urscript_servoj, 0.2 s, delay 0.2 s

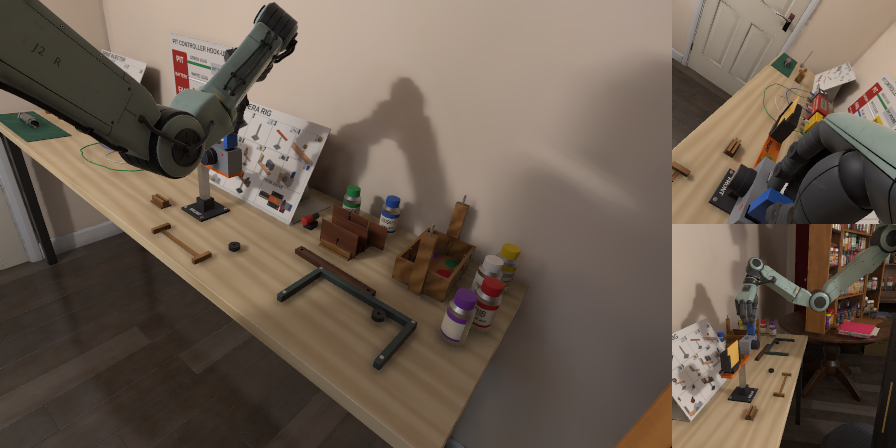R joints -57 42 82 40 -107 -55, 309 592 1088, -4 2 -100, -64 77 4, 10, tips 19 40 148, 31 68 150, 8 70 149, -13 52 67. Torso joints 719. Base. Camera 405 -323 1354, 18 85 -50, 98 -15 11
servoj([-0.9898, 0.7288, 1.4264, 0.6902, -1.8600, -0.9626])
rq_move(234)
set_thumb([0.019, 0.040, 0.148])
set_index([0.031, 0.068, 0.150])
set_middle([0.008, 0.070, 0.149])
set_ring([-0.013, 0.052, 0.067])
set_torso([0.719])
set_base([0.000, 0.000, 0.0000])

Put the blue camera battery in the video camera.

servoj([-0.9891, 0.7232, 1.4192, 0.6881, -1.8506, -0.9720])
rq_move(255)
set_thumb([0.022, 0.060, 0.142])
set_index([0.029, 0.058, 0.146])
set_middle([0.007, 0.061, 0.146])
set_base([0.000, 0.000, -0.0002])
